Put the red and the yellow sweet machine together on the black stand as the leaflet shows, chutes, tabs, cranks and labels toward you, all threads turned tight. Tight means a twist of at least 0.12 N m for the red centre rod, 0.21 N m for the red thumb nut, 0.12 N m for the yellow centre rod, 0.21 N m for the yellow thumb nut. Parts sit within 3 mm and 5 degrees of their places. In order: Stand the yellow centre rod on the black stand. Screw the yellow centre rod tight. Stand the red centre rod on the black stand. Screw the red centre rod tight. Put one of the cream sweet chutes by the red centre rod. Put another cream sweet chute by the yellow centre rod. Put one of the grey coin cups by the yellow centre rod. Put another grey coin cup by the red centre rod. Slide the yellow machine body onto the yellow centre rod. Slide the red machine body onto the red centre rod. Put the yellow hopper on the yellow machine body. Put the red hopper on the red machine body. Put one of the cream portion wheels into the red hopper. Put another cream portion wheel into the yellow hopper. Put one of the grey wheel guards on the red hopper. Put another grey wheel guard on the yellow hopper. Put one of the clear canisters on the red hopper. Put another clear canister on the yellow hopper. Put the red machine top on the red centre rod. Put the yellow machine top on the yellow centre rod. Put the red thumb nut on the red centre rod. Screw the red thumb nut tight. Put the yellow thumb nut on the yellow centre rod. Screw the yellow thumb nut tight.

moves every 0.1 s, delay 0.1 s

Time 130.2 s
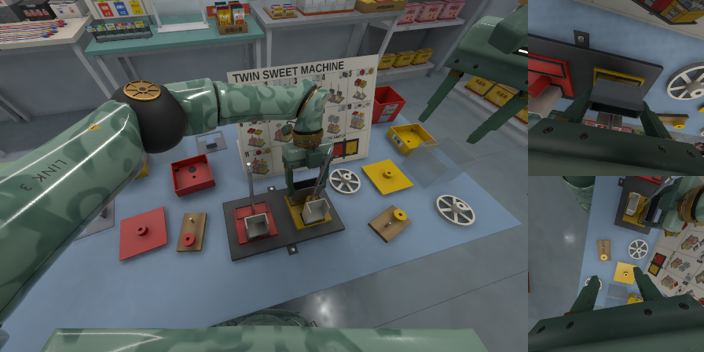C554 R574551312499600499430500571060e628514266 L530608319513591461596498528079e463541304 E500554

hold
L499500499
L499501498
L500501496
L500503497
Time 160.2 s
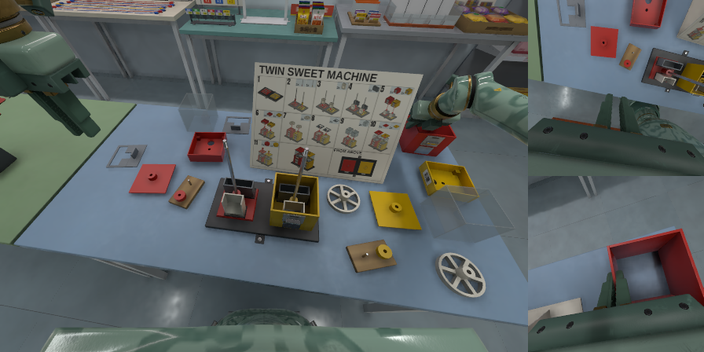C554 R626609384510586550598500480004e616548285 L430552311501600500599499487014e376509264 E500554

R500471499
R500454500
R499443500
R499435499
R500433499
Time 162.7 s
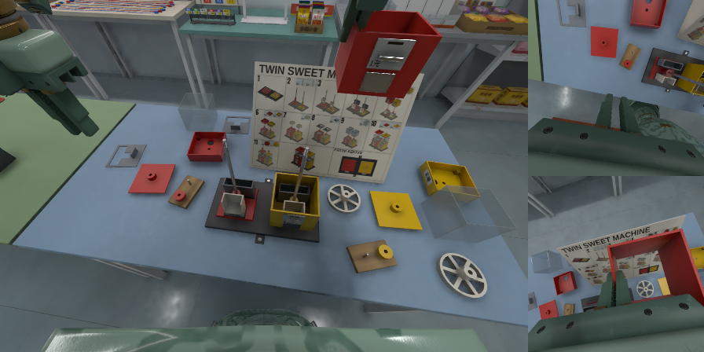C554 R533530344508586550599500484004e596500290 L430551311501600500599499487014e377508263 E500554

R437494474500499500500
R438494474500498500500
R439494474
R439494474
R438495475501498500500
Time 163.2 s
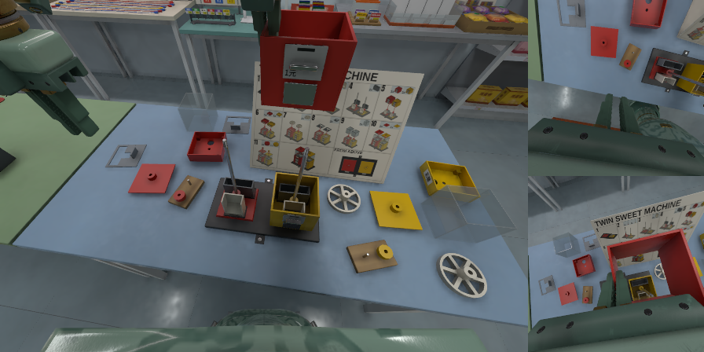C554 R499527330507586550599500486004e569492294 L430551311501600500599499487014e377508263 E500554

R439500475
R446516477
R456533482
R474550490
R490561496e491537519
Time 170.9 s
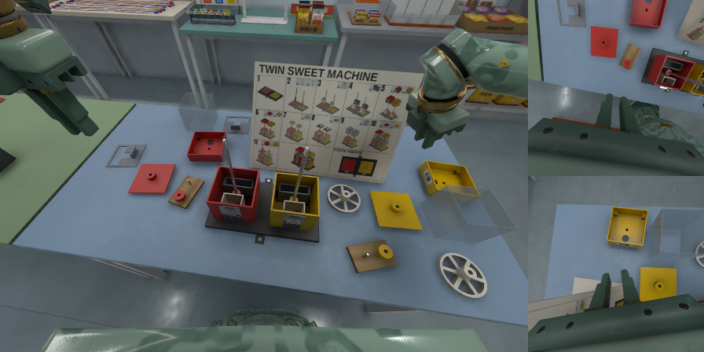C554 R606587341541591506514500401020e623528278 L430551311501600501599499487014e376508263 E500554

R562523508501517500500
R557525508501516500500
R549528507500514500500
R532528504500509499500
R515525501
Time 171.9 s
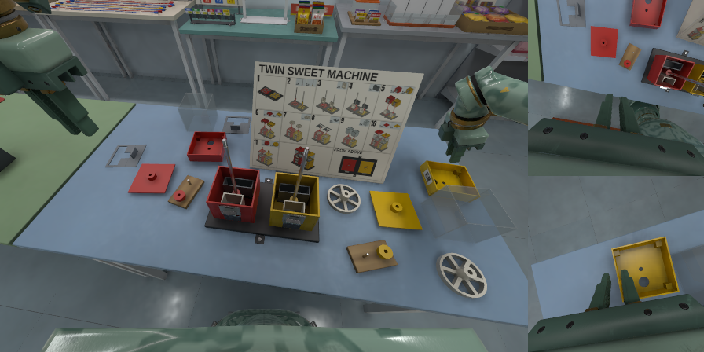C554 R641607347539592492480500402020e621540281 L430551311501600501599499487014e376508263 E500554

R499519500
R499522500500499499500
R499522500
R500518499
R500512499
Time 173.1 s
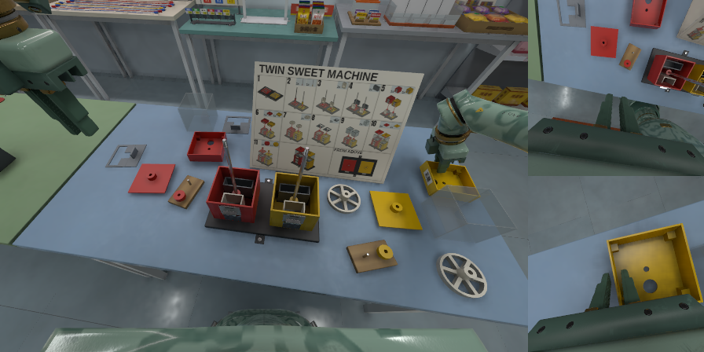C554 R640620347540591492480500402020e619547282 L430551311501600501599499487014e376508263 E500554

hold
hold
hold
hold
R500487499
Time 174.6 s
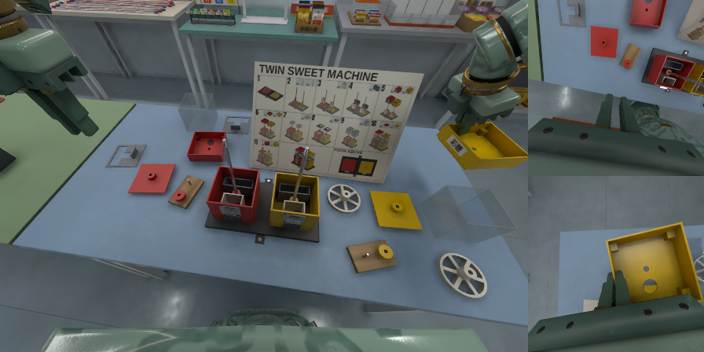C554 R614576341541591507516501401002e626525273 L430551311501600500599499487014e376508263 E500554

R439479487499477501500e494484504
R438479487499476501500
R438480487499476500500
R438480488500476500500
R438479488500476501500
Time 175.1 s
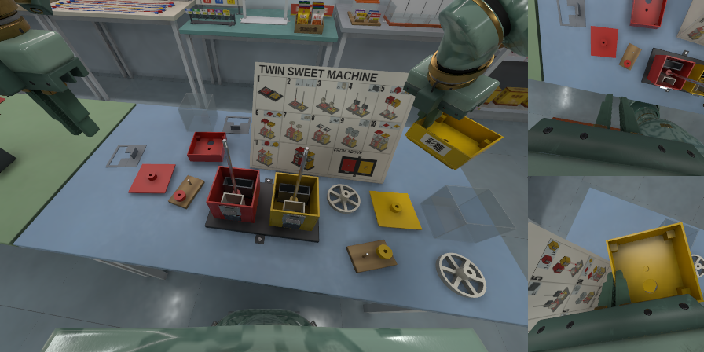C554 R581566334534591524557500418002e621517278 L430551311501600500599499487014e376508263 E500554

R438479487499476501500
R438479487499476500500
R437480487499476500500
R437480486500476501500
R437479486500476501500
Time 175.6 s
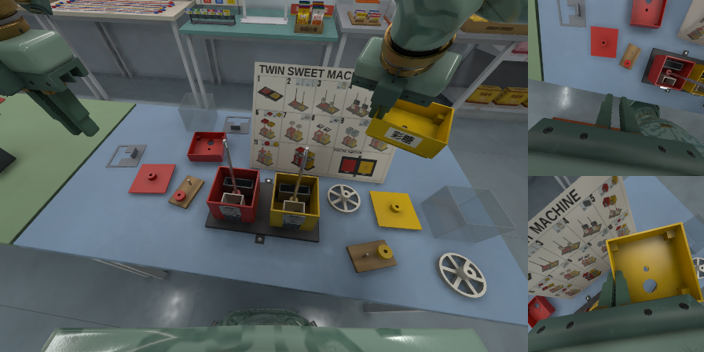C554 R551556328522591535585500447002e610510286 L430551311501600500599499487014e377508263 E500554

R437480486500476500500
R437483484499478500500
R437487481499480501500
R443498476500486501500
R453510473500492501500
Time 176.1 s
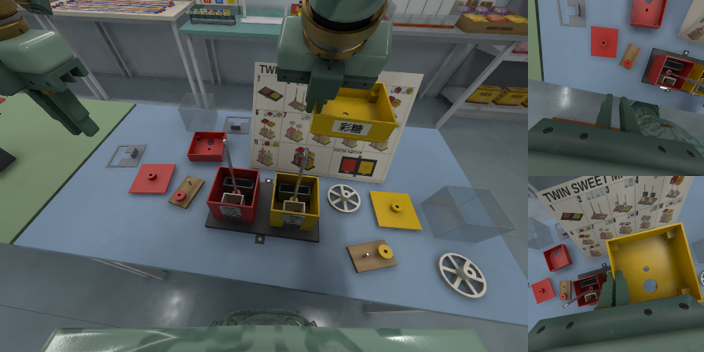C554 R518547319507591540599500483002e589503295 L430551311501600500599499487014e377508263 E500554

R469517479
R483517488
R493511494
hold
hold
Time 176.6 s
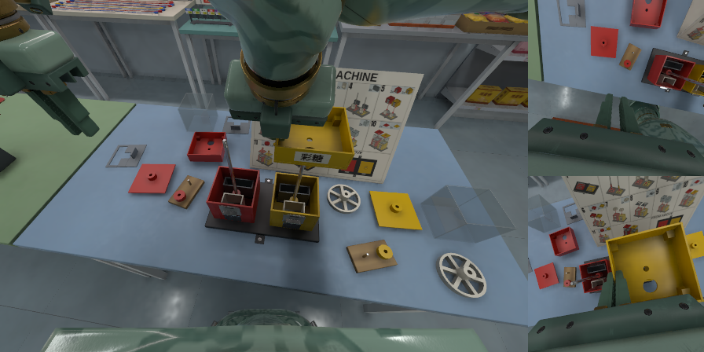C554 R507555311505591540599500488002e576505300 L430551311501600500599499487014e377508263 E500554

hold
hold
R500501500501500499500
R499503499
R499504499
R500505499
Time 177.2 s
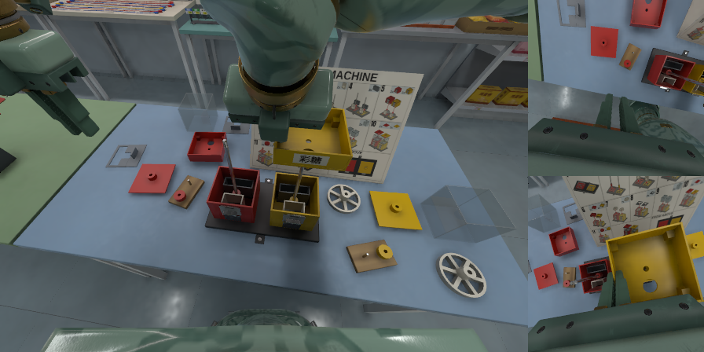C554 R506556311505591541599500488002e575506300 L430551311501600501599499487014e377508263 E500554

R501505499
R501504499
R500504500
R500505500
R500505499
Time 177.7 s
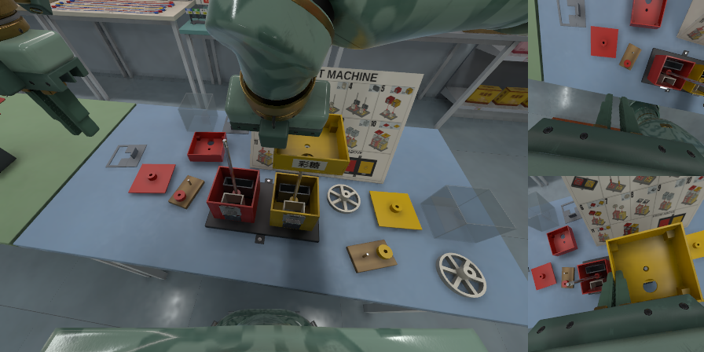C554 R506559311505591541599500488002e575507301 L430551311501600501599499487014e377508263 E500554

R500504499
R500504499
R500504499
R500504500
R500504500
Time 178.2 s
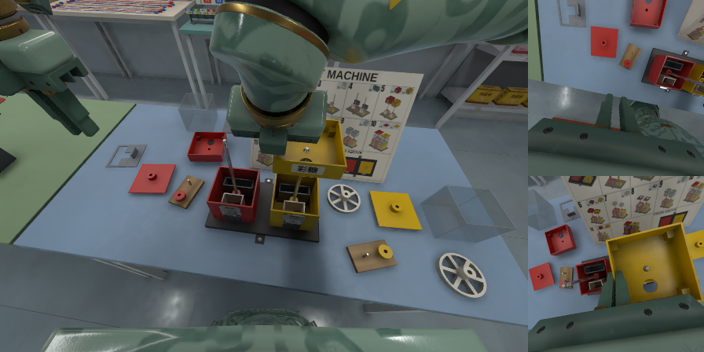C554 R506561311505591541599500488002e575509301 L430551311501600501599499487014e377508263 E500554

R500503499
hold
hold
hold
R501509499501500500500
R501520500501501500500
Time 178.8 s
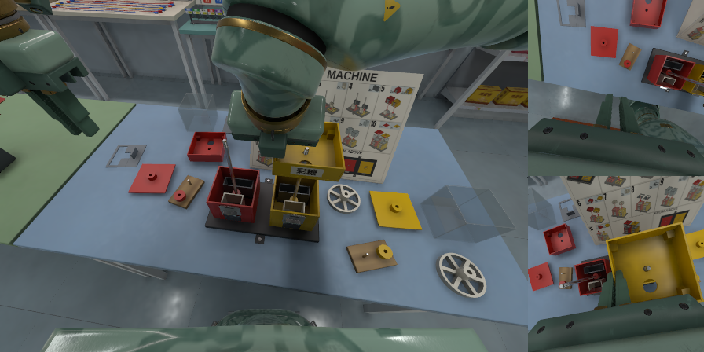C554 R506563311505591541599500488002e575509302 L430551311501600501599499487014e377508263 E500554

R500530500501501499500
R501531500501500498500
R500531498501499498500
R500531498502500498500
R500531499502500498500
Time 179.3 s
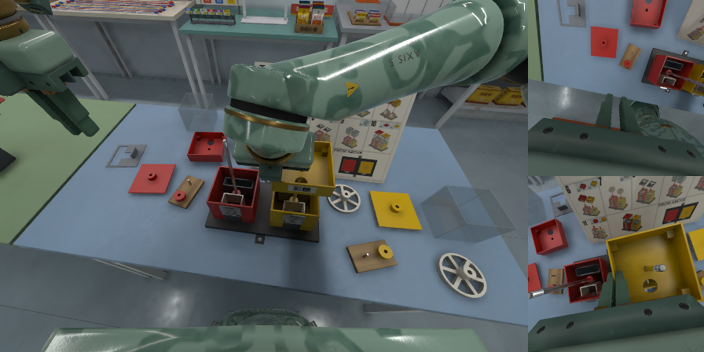C554 R506577311507590543599498487002e572517305 L430551311501600501599499487014e377508263 E500554

R500530499501500498500
R500525499501500498500
R500519499501500498500
R500510499
hold
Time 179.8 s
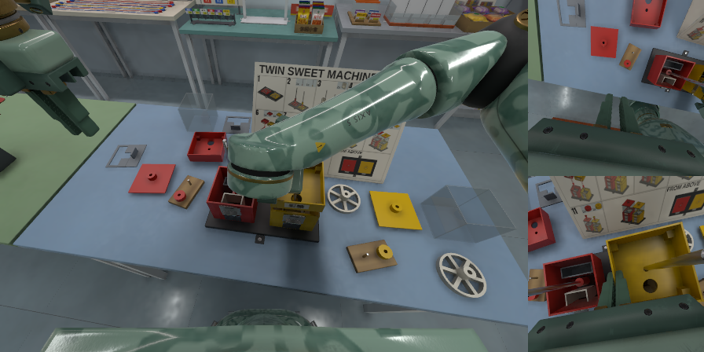C554 R506592311511589545599495487002e567525307 L430551311501600501599499487014e377508263 E500554

hold
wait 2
R501501500
R501502500
R500503500
R499504499
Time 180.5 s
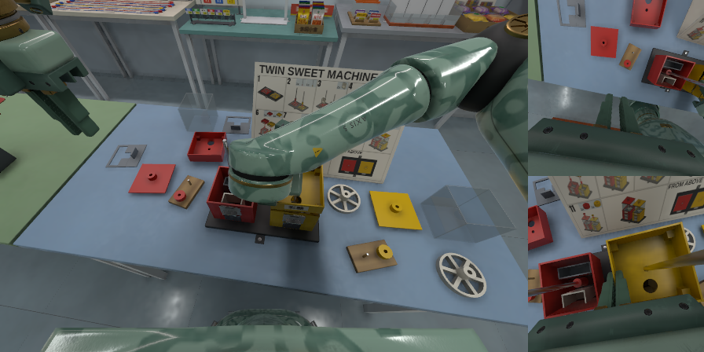C554 R506594311511589545599495487002e567526307 L430551311501600501599499487014e377508263 E500554

R499503498500500501500
R500502499499500502500
R500501499498500503500
R500501499498500503500
R500501500498500503500
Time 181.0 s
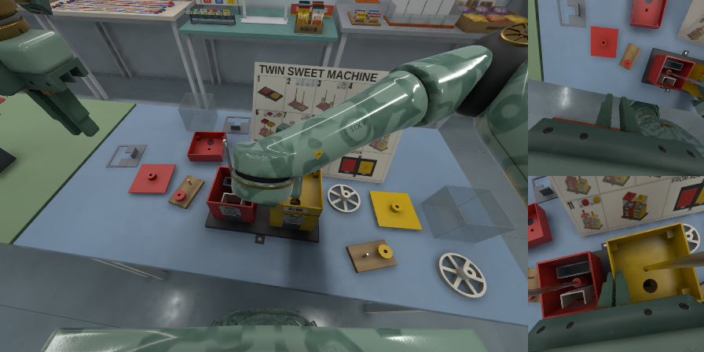C554 R506595311509590544599497487002e569528307 L430551311501600501599499487014e376508263 E500554

R501502500498500503500
R501502500
hold
hold
R500500500500500500512
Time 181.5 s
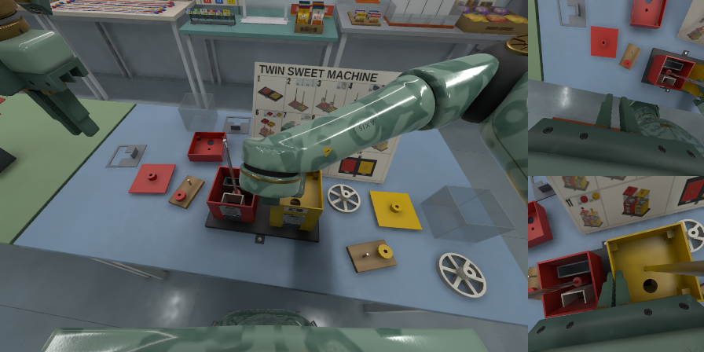C554 R506596311505591541599500487002e572530307 L430551311501600501599499487014e376508263 E500554

R500498500
R500487500
R500474499
R501463499
R501458500
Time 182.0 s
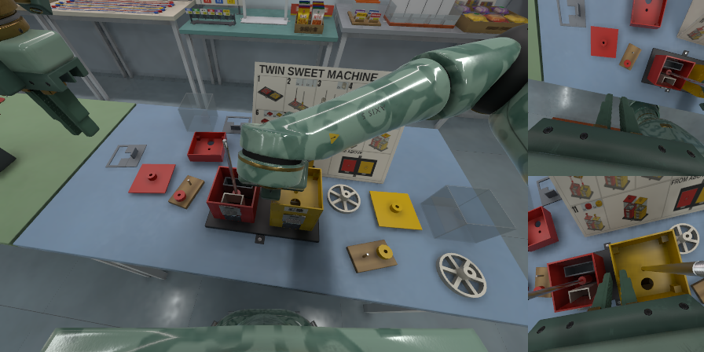C554 R506586311505591541599501487014e573524306 L430551311501600500599499487014e377508263 E500554

R501462500
R500470499
R500483499
hold
hold
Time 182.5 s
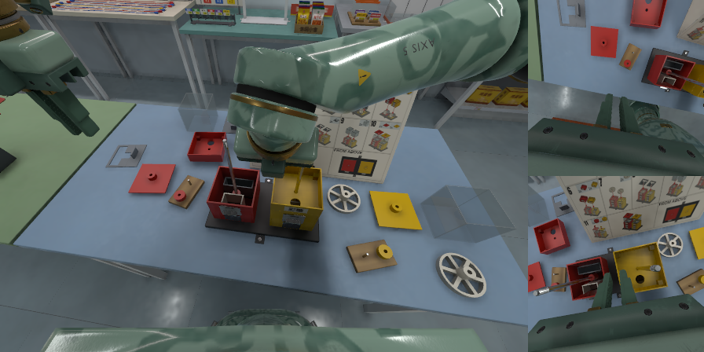C554 R507573311505591541599500487014e574516304 L430551311501600501599499487014e377508263 E500554

R500500500
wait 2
B500502498
B499509490
B499519479
B499528468
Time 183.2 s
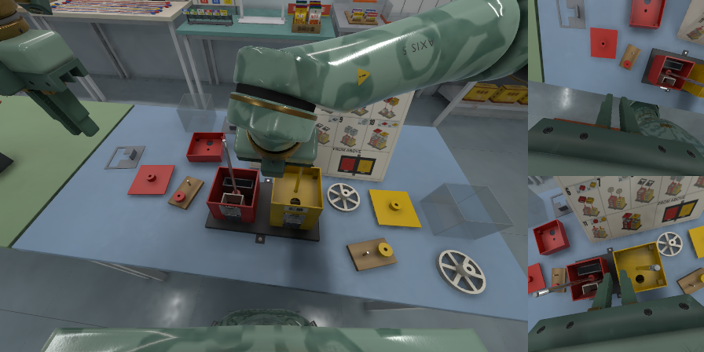C554 R506573311505591541599501487014e574516305 L430551311501600501599499487014e376508262 E500554

B499536459
B499543452
B499547447
B500549445
B500550445
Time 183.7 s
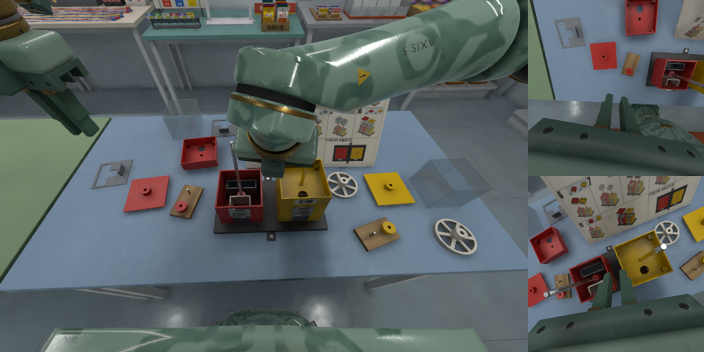C554 R507573311505591541599500487014e575516306 L430551311501600501599499487014e378508261 E500554

B499547447
B499542453
B499536460
B499528469
B499518480
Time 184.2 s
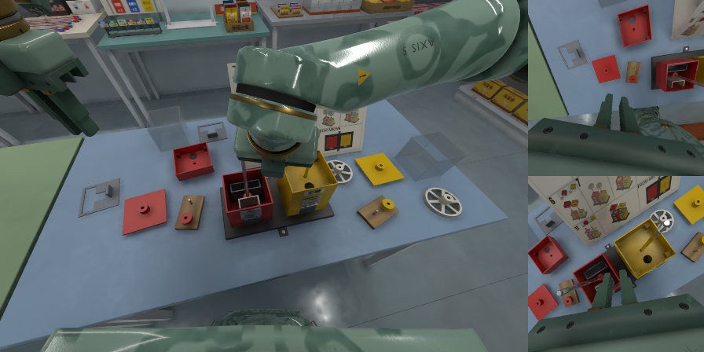C554 R507573311505591541599500487014e575516304 L430551311501600500599499487014e377508263 E500554

B499508491
hold
hold
hold
hold
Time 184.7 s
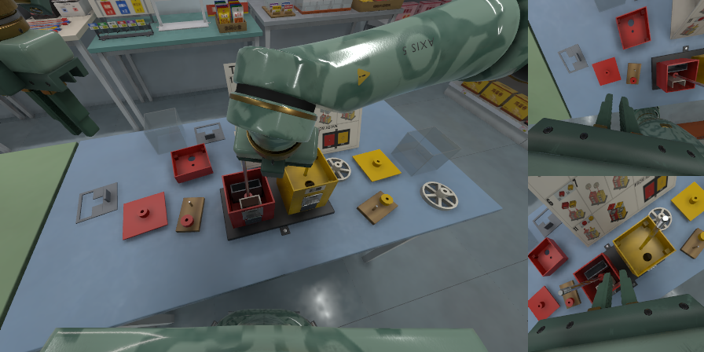C554 R507573311505591541599500487014e574516304 L430551311501600500599499487014e377508263 E500554

hold
hold
R505490499499500500500 L503506504502492500500
R513481499498500500500 L506515509505482500503
R528478500495500501500 L510523515508472501500
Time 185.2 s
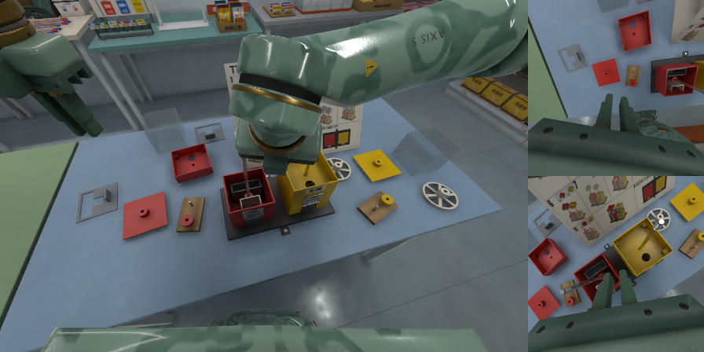C554 R508571311505591540599500487014e575515303 L431553313501600503600499496015e377509264 E500554

R543479499492500501500 L512529519510464502500
R553482499490500501500 L513532521510459503500
R557484499489500501500 L512534521510457505500
R558486499489500501500 L511534521510457507500
R559486499489501501500 L511534521509457508503e532504537
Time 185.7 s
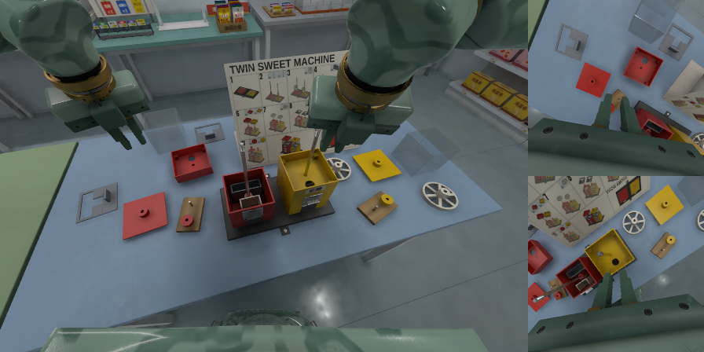C554 R533561311503597525599500488014e601513293 L437570323488598515578500563017e381514274 E500554

R559486499489501501500 L511534520508456509500
R558486499489500501500 L511533518506456510500
R555487499490500501500 L512534517504457511500
R550488499491500501500 L512535517502457512500
R538490499493500500500 L512538514501459511500
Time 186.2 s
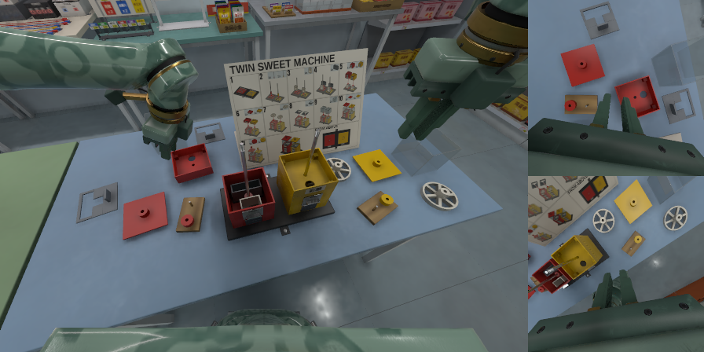C554 R564553311500600507599501487014e624515273 L443590334461592502507500600020e402519295 E500554

R526493499495500500500 L512539512500465509500
R513496499 L507534507499477506500
L503526503500490502500
L501514500501497500500
hold
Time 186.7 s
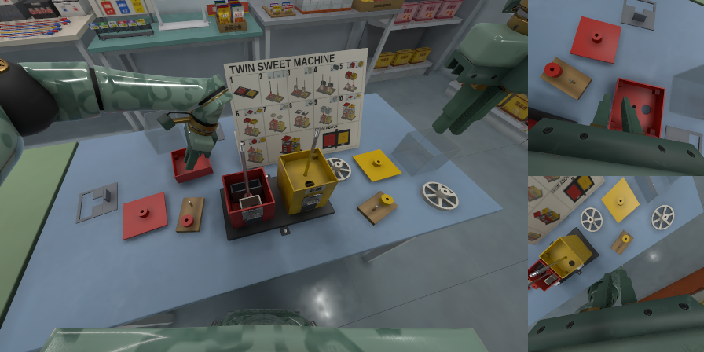C554 R574551311499600501599501487014e628516266 L447607338454587481462500592020e420534305 E500554

hold
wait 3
L499499500
R499499500
hold
hold
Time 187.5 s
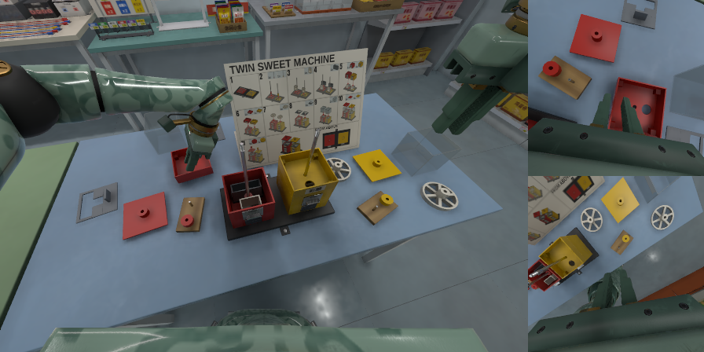C554 R573551311499600501599501487014e628515266 L447607339454587482462499592020e420535305 E500554

hold
L500508499
L499518499
L499522500500501500500
L500521500
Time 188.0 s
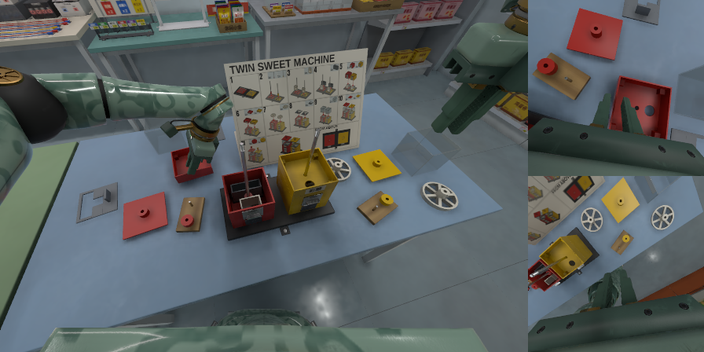C554 R573551311499600501599501487014e628515266 L446613339454587482462499592020e421537305 E500554

L501517500
L500512499
L500506499
hold
hold
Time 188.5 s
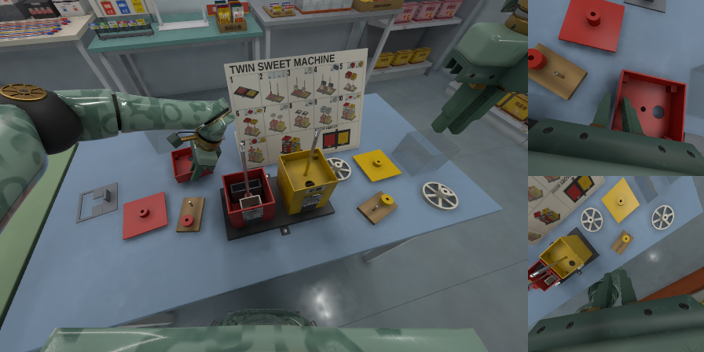C554 R573551311499600501599501487014e628515266 L447620339454587482462499593020e422543305 E500554

L500499500500500500480
hold
hold
L500500499
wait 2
L500487499500502500500
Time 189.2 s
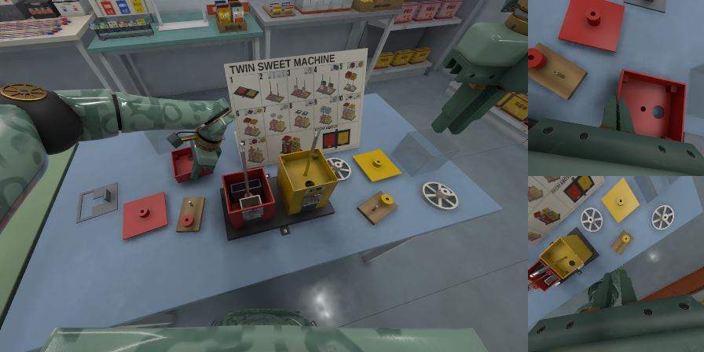C554 R573551311499600501599501487014e628515266 L447620339454587482462499593002e422543305 E500554

L501473499500506500500
L505460499500519500500
L511451499500532501500
L514450499501539501500
L516453499500543500500
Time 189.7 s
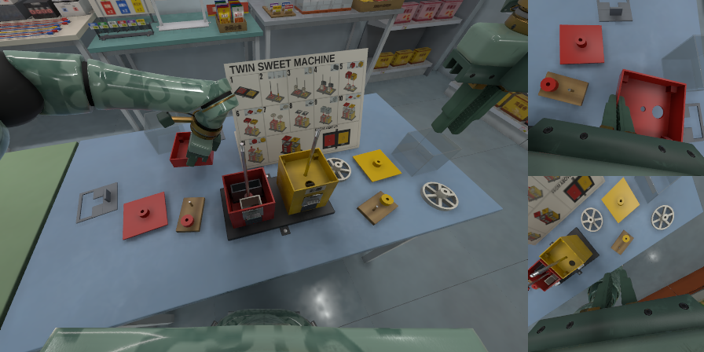C554 R573551311499600501599501487014e628515266 L450601338451587500497498600002e420530304 E500554

L517455499500545500500
L519455498500544501500
L520455498500544501500
L520455498500544500500
L521456497500544500500
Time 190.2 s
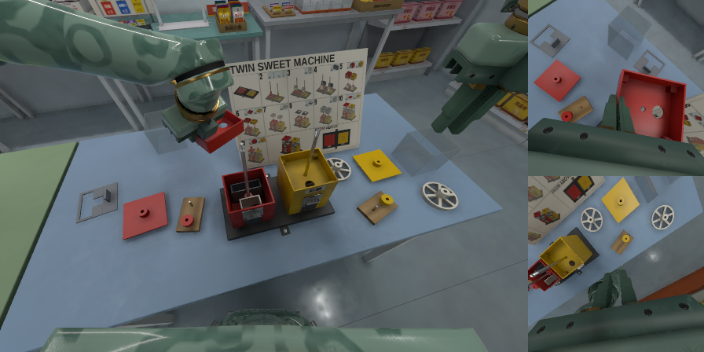C554 R573551311499600501599501487014e628515266 L460576338467586538574498568002e414510297 E500554

L522456496500544500500
L522456495500545500500
L522456494500545499500
L523455494500544499500
L523455493499544500500
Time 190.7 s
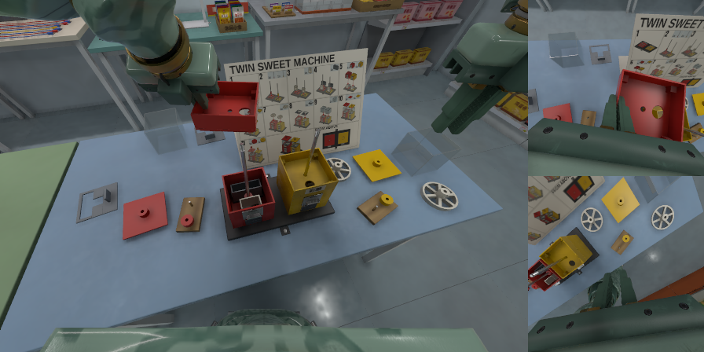C554 R573551311499600501599501487014e628515266 L473552335507586551599499489002e401502287 E500554

L523455492499545500500
L522456491499545499500
L521459490499545499500
L520468490499543499500
L517499491499536499500
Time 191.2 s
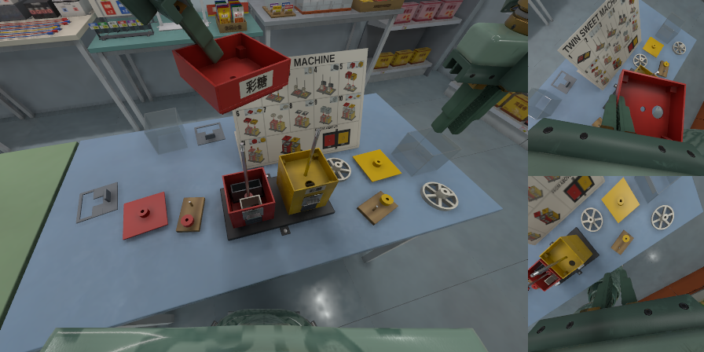C554 R573551311499600501599501487014e628515266 L485527329544586527550501414002e399501285 E500554

L513531493499527499500
L507549497500515499500e494525509
L502552499
L501542498
L500528498499500500500
